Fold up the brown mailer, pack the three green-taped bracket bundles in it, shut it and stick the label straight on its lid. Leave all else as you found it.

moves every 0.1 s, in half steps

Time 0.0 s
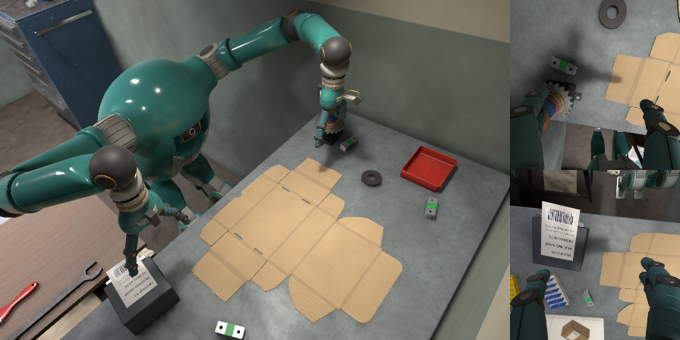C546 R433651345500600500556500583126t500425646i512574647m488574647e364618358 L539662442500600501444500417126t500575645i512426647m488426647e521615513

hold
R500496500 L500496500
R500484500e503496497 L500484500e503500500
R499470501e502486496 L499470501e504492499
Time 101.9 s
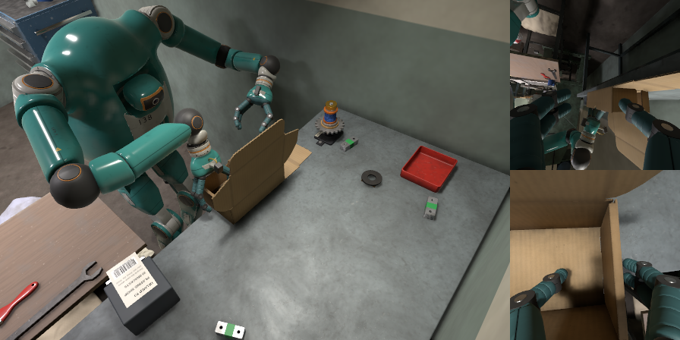C546 R456685400518593469429490430079t500451645i512547646m488548647e395621364 L477680473465548420592500461069t500544645i512458646m488457646e450667575

R508518501500500503500
R508520501
R506518501500500500500
R503514500
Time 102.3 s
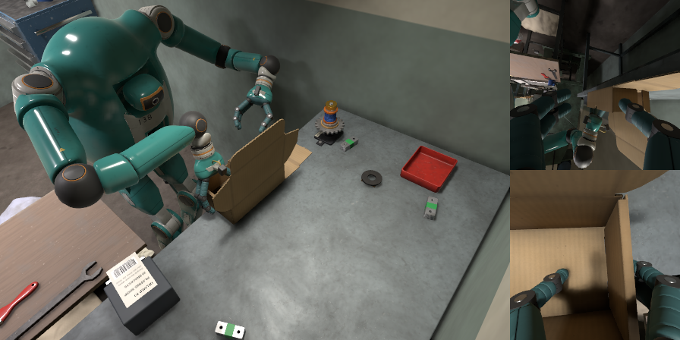C546 R457687400518593469429490430078t500453645i512547646m488548647e397623365 L477680473465548420592500460069t500544645i512458646m488457646e450667575

R500514500
Rt500497501
R499514498t500496501
Rt500495501
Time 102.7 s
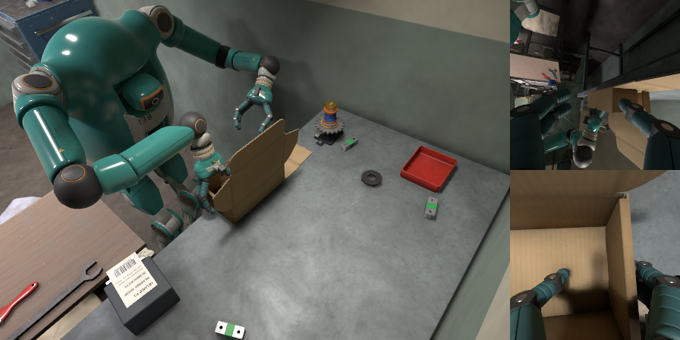C546 R458687400519593470429492430077t500454645i512547646m488548647e396623365 L477680473465548420592500460069t500544645i512458646m488457646e450667575

Rt500494501
hold
Rt500493500
hold
Rt500492500 L504500499
hold
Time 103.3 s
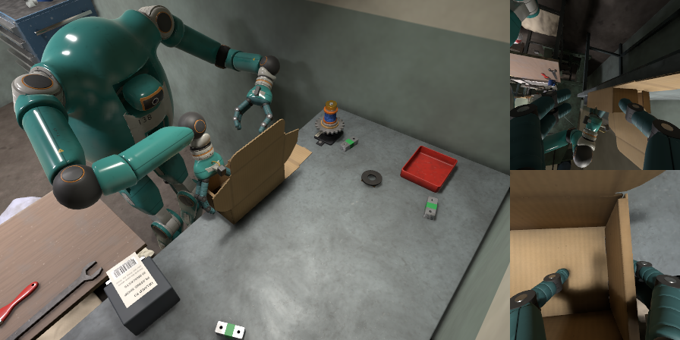C546 R457687400519594470429492430077t500453645i512547646m488548647e396623364 L477680473465548420592500460069t500544645i512458646m488457646e450667575

Rt500492500
Rt500491500 L502500499
hold
L500514497498500501500
R502516499t500490501 L496538495494504502500
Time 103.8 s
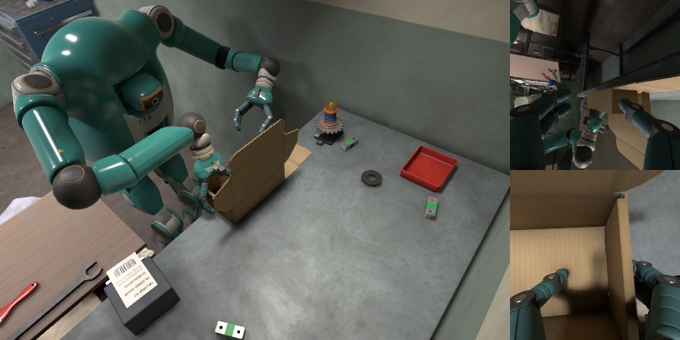C546 R457687400519593470429492430078t500453645i512547646m488548647e396623364 L477681473465548420592500460069t500544645i512458646m488457646e449668574

R502518499 L495564491489504506500
R500520500 L499584486487500506500
R500522500t500490500 L505582475488494505500e468542464
R502524499 L515558462491492505500
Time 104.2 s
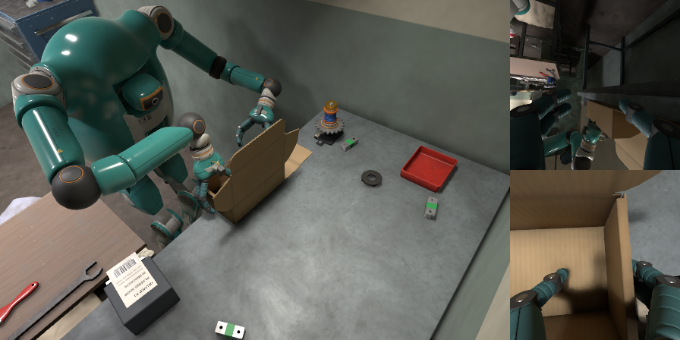C546 R457687400520593470429493430078t500453646i512547646m488548647e395623364 L477698469464538415592500461069t500544645i512458646m488457646e443675569

L523528455494492502500
Rt500489500 L527502454496494498500
L522480464496498493500
Rt500488499 L515464480496504485500
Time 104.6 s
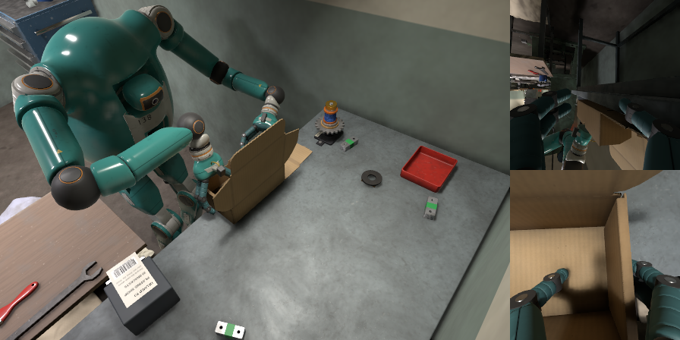C546 R457687400520594471429493430078t500452646i512547646m488548647e395623364 L481697460467536413593496463069t500544645i512458646m488457646e445677561

L511460494494510477500
L508464501492514465500
R500522500t500488500 L507470499492518455500t500497500i500502500m500502500
Rt500488500 L509476495491522448500t500489499i500508500m500509500
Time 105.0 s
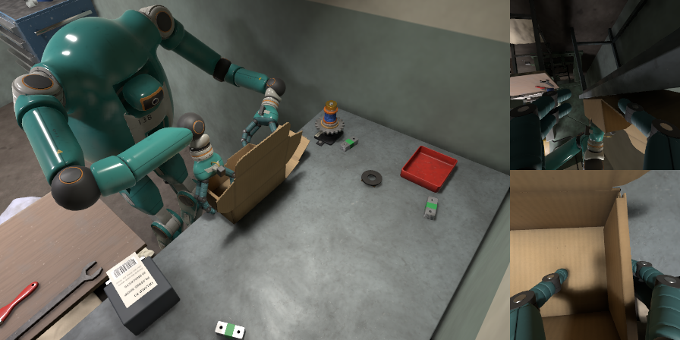C546 R458687400520593471429493430079t500452645i512547646m488548647e395623364 L483691460468541415583469454066t500541645i512459647m488459646e449675562

L510478490491526445500t500480496i500516498m500516498
Rt500487500 L507478484494528445500t500476495i500520497m500520497
L504478476494530445500t500485497i500514498m500514498
L500478469494532445500t500513504i500494502m500494502e525486477
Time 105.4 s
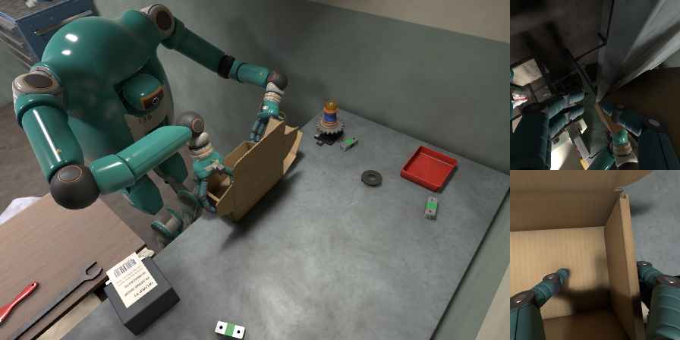C546 R458686401521593471429494430077t500454645i512547646m488548647e395623364 L486687459469549418554439443021t500516640i512477644m488477644e454671560

Rt500485500 L496478464497532446500t500523506e527486473
Rt500484500 L493476457500534446500t500527506
Rt500481500 L492472452501534448500i500498500m500498500
Rt500479500 L492462452501534450500t500520503
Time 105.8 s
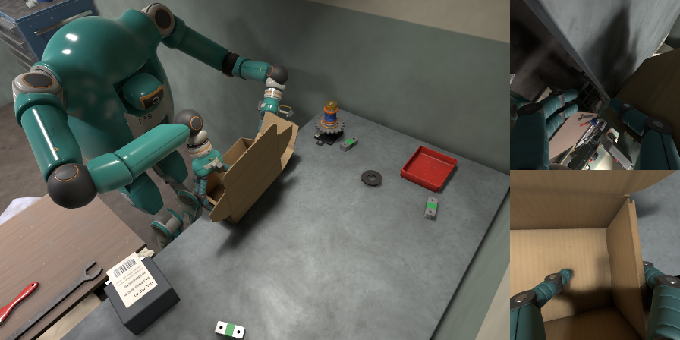C546 R458684400523593472429496430076t500458644i512550646m488551646e394622363 L488683455473558423516424437046t500530646i512467647m488467646e459667557

Rt500483501 L493452457502530455500m500501500
R505506496500500503500t500494502i500495500m500494500 L500516503503490516500t500516501
Rt500499503i500491501m500490501
Rt500505501i500492501m500491501 Lt500507499
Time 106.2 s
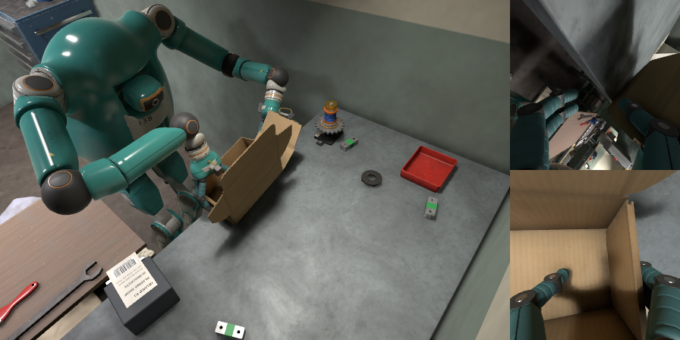C546 R458683399525593475429500429076t500454646i512547647m488546647e392622361 L488684455472557422521425438059t500544647i512468647m488468647e459668557

Rt500507500i500493500m500493500 Lt500501499
Lt500498499
Rt500503500i500494500m500495500 Lt500496499
Rm500496500 Lt500495499
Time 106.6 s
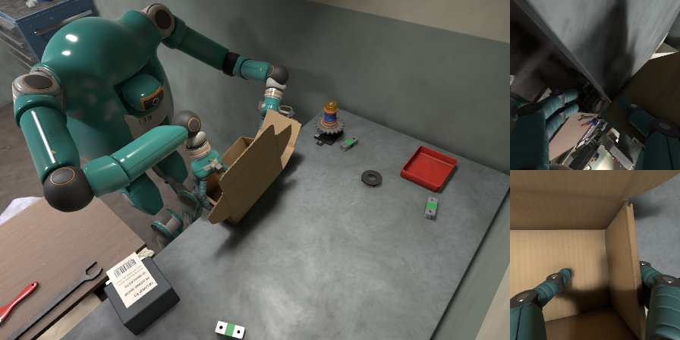C546 R458683399524593473429498430072t500457645i512546647m488546647e393621362 L488683455473558423519425437056t500541646i512468647m488468647e460667557

Rt500499500i500496500m500498500 Lt500495499
R498506501t500498501i500497500m500499500 Lt500495499
R498506501497500503500t500497501i500498500 Lt500496500
Lt500496500
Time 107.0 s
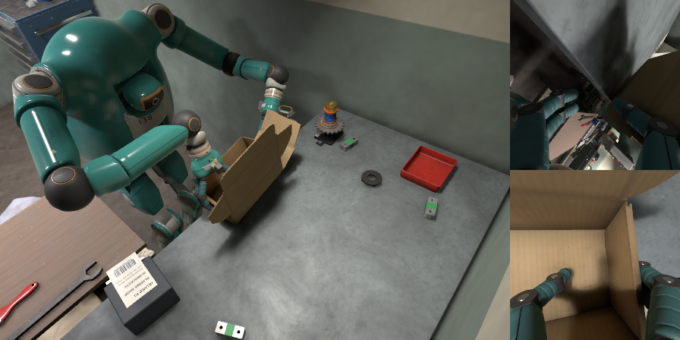C546 R458683399524593473429498430073t500456646i512546647m488546647e393621362 L488683455473558423519425437050t500535645i512468647m488468647e460667557

Rt500497500i500499500m500500499
Rt500496500 L497506500501498504500t500504500i500495500m500495500
L494510502503492513500t500511500i500490500m500490500
R500508500m500500501 L491514505505486525500t500513500
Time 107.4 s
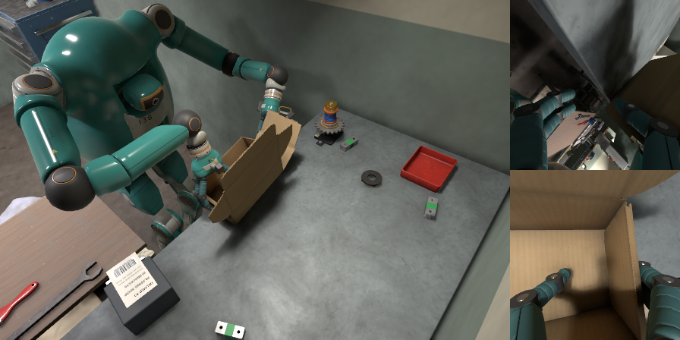C546 R458683399524593472429497430074t500456645i512547647m488546646e393621362 L487684455472557422527427437060t500539645i512462647m488462647e459667558

R500512500498498504500 L488518507505478537500t500511500
R500516500497498505500t500496500i500501500m500501501 L488522510505474547500t500507500
R498518501495498507500m500501500 L486524511505472550500t500505500e468524508
R497518500495498507500t500495500i500502500m500501500 L486522511505470550500t500503500
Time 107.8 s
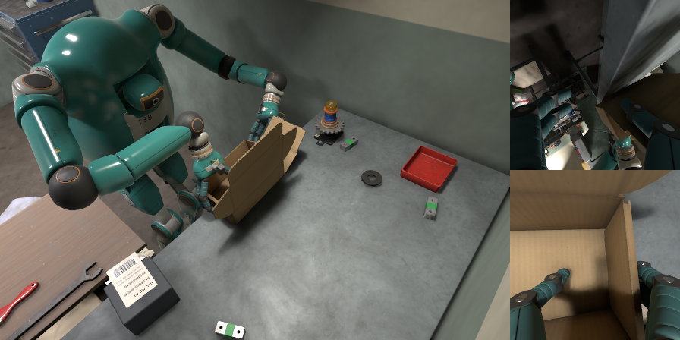C546 R459685399522593470430494429076t500454645i512547647m488547647e394622363 L484688457470549418562445444071t500547646i512458647m488459646e454671559

R499518498496496508500t500495500 L485520513505470550500t500501500
R499518498496496508500 L485520513505472550500
R499518498495498507500t500496501 L485518513506476545500t500499500
R497518497495498507500 L485516513505480537500t500498499
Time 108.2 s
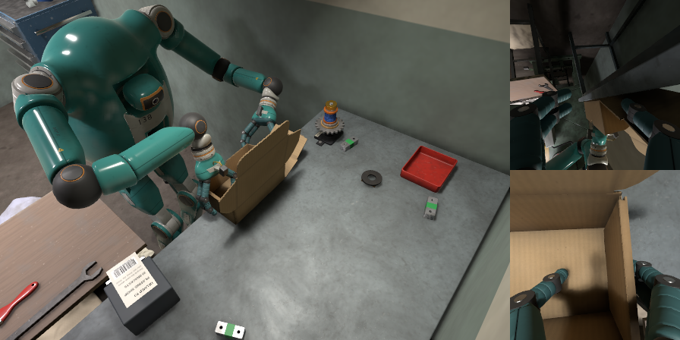C546 R458687399519593469432490428078t500452645i512548647m488547647e396622364 L481692460471542414587473458072t500547646i512458647m488458646e447675563

R497520497495498507500t500496501 L483508517505486532500
R497522497t500496500 L482500525509492526500t500497500
R497524497496500508500 L482486538515498519500
L483470545520502515500t500503500i500495500m500495500
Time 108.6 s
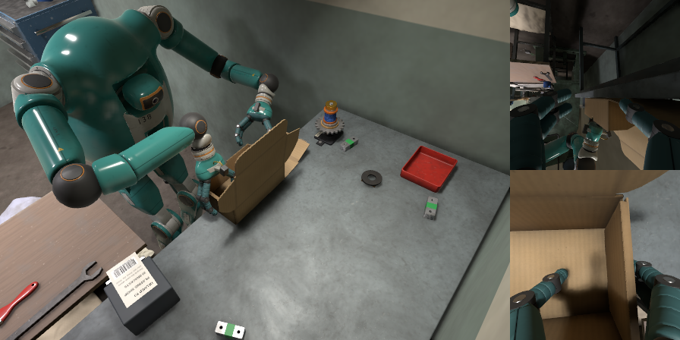C546 R459687399519593469432490427079t500452645i512548647m488547647e396622365 L477691466468542415592491461069t500544645i512458647m488458646e445674568

Rt500495501 L494448536527508504500t500507500i500492500m500491500e540458524
L507428518532514495500
L525420492534518488500m500496500
Rt500494501 L540430473536520484500
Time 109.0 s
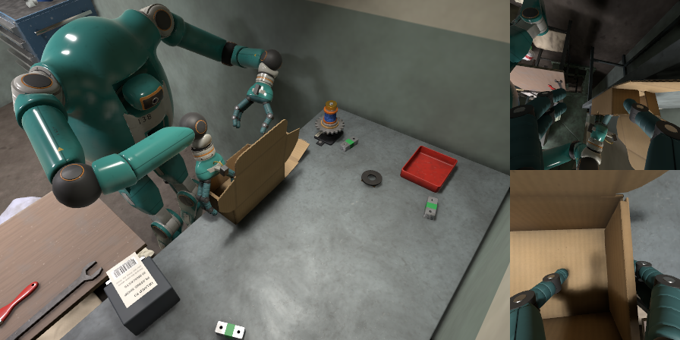C546 R459687399519593469432490427078t500452645i512548647m488547647e396622364 L477677470463561430588499453083t500551645i512451647m488450647e458662569

L555454450532520482500
L562478431529520481500
Rt500494501 L566494420524520482500
Rt500493501 L566500420523520484500
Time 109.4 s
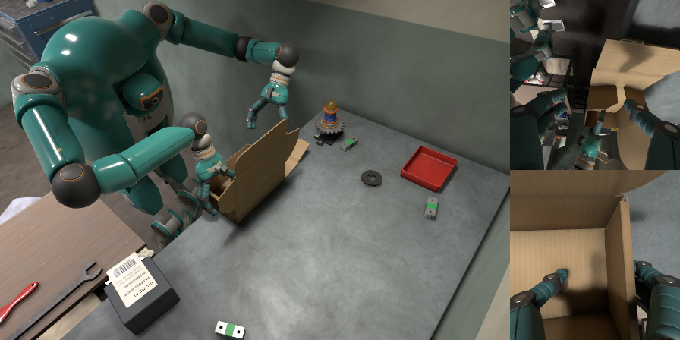C546 R459687399519593469433490427079t500452645i512548647m488547647e396622364 L492672456463580453579500438083t500551645i512451647m488450647e476648547

L558502432520516483500
L545500448515512487500
L526500468509506492500
Rt500493501 L511500485
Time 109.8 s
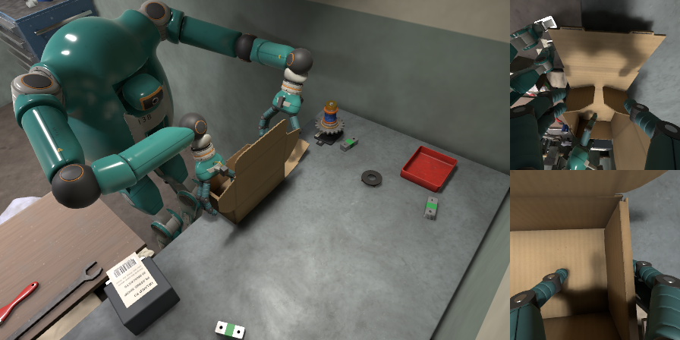C546 R459687399520593470433490427079t500452645i512548647m488547647e396622364 L500672446466587465574501432083t500551645i512451647m488450647e481638528

L505502496
hold
hold
L497514490497500500500t500493500i500505500m500505500
Rt500492501 L489526480494500502500
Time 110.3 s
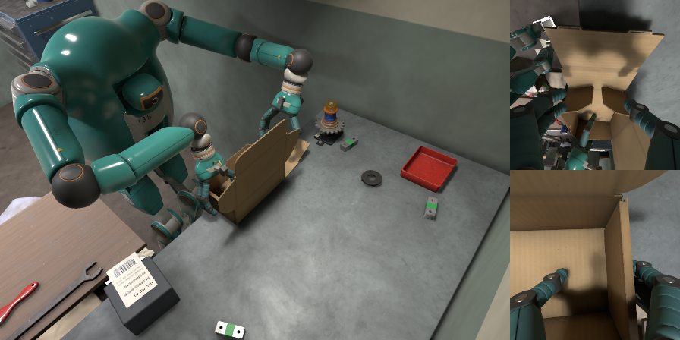C546 R459687399520593470433490427079t500452646i512548647m488547647e396622364 L499673446467587464574500432081t500550645i512451647m488451647e481638528

Rt500492500 L480532470492500506500i500505500m500505500
L476532465488500510500i500505500m500505500e483536486
L471526462483500514500m500504500
Rt500492500 L471518462481498518500t500507500i500494500m500494500
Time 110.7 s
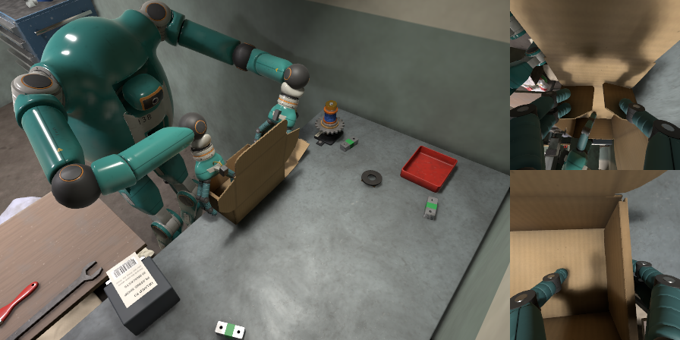C546 R458687399520593470433490427079t500451646i512548647m488547647e396622364 L494679438461581456574499432070t500544645i512458646m488457647e477645525

L471510462486500514500t500510500i500490500m500489500
L469508463491500508500t500510500m500488500
L471504464t500508500m500490500
L470502467m500492499
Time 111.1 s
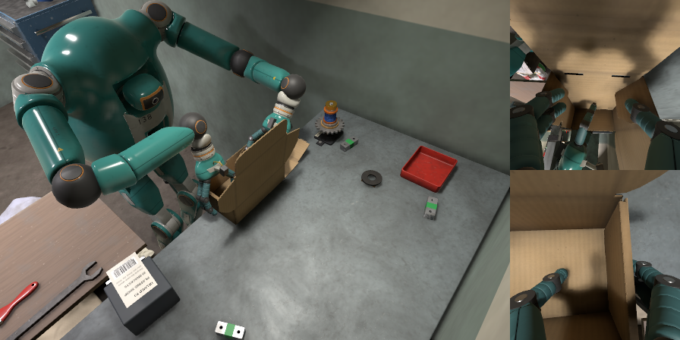C546 R459687399519593469433490427079t500452646i512548647m488547647e396622364 L488681432455574450574499433086t500553645i512449647m488450647e475649522

Rt500491500 L477502475t500504500m500493499
L482502481
L487502487t500501500
L492502491
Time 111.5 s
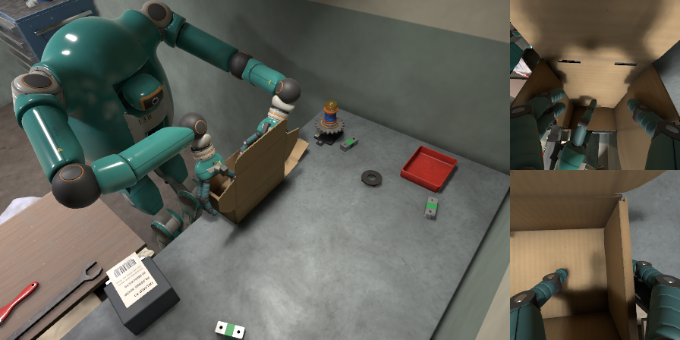C546 R458687399519593470433490427079t500451646i512548647m488547647e396622364 L484680427455574450574499433090t500556646i512448647m488448647e474649520

Lt500500499m500493498
Lt500500499
hold
Lt500501500
hold
Lt500501501
Lt500500501
Rt500491500 Lt500495500i500504500m500501499
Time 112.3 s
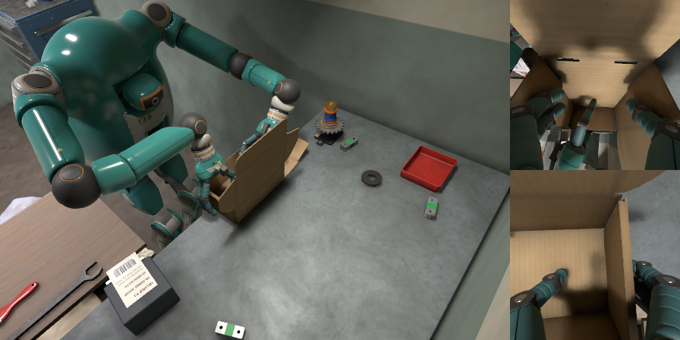C546 R458687399519593470433490427079t500451646i512548647m488547647e396622364 L483680426455574450574499433088t500554646i512448647m488449647e474649519

L501502504i500505500m500504500
L510500512t500492500i500505500m500505500
L527498527505500496500t500497500i500505500m500506500
L542494541508500494500i500505500
